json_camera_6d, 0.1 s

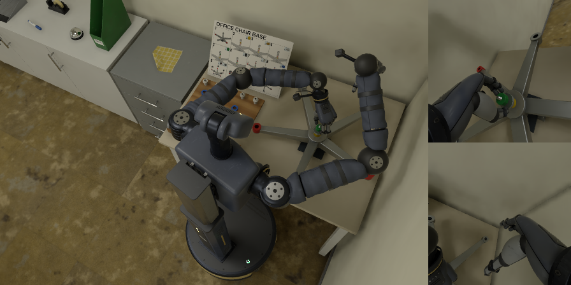R 564 -241 1335, 11 46 88, 65 -71 29, 96, tips 15 -12 123, 21 106 124, 4 106 125, -13 107 122, -28 104 102. L 461 -69 1535, 10 46 88, -37 -81 46, 34, tips 15 -22 125, 23 -72 126, 6 -72 125, -10 -40 62, -22 -40 55. Base. Camera 2300, -11 -46 -88
{"right": {"position": [0.564, -0.241, 1.335], "rotation": [-0.755, -0.539, 0.372, 0.647, -0.705, 0.291], "gripper": 0.096, "thumb": [0.015, -0.012, 0.123], "index": [0.021, 0.106, 0.124], "middle": [0.004, 0.106, 0.125], "ring": [-0.013, 0.107, 0.122], "little": [-0.028, 0.104, 0.102]}, "left": {"position": [0.461, -0.069, 1.535], "rotation": [-0.924, 0.371, -0.086, -0.368, -0.809, 0.459], "gripper": 0.034, "thumb": [0.015, -0.022, 0.125], "index": [0.023, -0.072, 0.126], "middle": [0.006, -0.072, 0.125], "ring": [-0.010, -0.040, 0.062], "little": [-0.022, -0.040, 0.055]}, "base": [0.000, 0.000, 0.000]}

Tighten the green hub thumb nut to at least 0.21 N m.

{"right": {"position": [0.564, -0.241, 1.335], "rotation": [-0.756, -0.539, 0.373, 0.646, -0.705, 0.291], "gripper": 0.096, "thumb": [0.015, -0.012, 0.123], "index": [0.021, 0.106, 0.124], "middle": [0.004, 0.106, 0.125], "ring": [-0.013, 0.107, 0.122], "little": [-0.028, 0.104, 0.102]}, "left": {"position": [0.459, -0.068, 1.535], "rotation": [-0.743, 0.627, -0.235, -0.661, -0.630, 0.407], "gripper": 0.034, "thumb": [0.015, -0.022, 0.124], "index": [0.023, -0.071, 0.126], "middle": [0.007, -0.071, 0.125], "ring": [-0.010, -0.040, 0.064], "little": [-0.022, -0.040, 0.057]}, "base": [0.000, 0.000, -0.001]}
